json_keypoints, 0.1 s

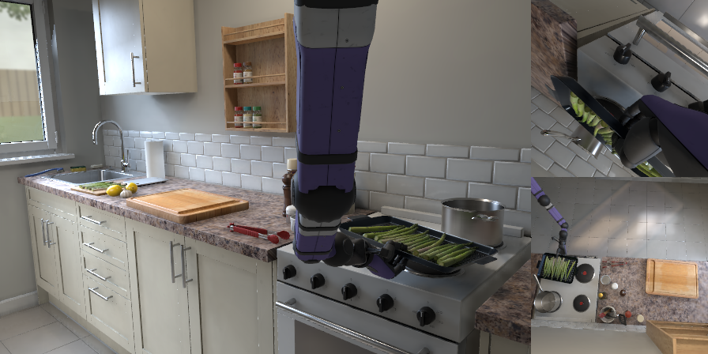R 540 186 987, 95 -11 30, 30 -3 -95, 9, tips 18 45 116, 21 69 122, 3 69 124, -12 67 121, -27 65 107. Base. Camera -434 -310 1345, 70 70 -16, 70 -71 -2
{"arm": {"points": [425.8, 199.5, 950.9, 535.2, 186.3, 1000.7, 543.9, 185.5, 972.7], "thumb": [17.9, 44.6, 116.0], "index": [20.9, 69.3, 122.5], "middle": [3.3, 68.6, 124.1], "ring": [-11.6, 67.1, 120.5], "little": [-27.2, 65.0, 107.5]}, "base": [0.0, 0.0, 0.000]}

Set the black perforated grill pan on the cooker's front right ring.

{"arm": {"points": [437.4, 180.9, 953.6, 550.5, 165.5, 992.1, 555.3, 165.2, 972.6], "thumb": [21.8, 73.7, 93.0], "index": [20.3, 51.0, 117.7], "middle": [5.0, 44.1, 113.2], "ring": [-11.5, 63.4, 119.8], "little": [-27.1, 65.8, 107.5]}, "base": [0.0, 0.2, 0.000]}
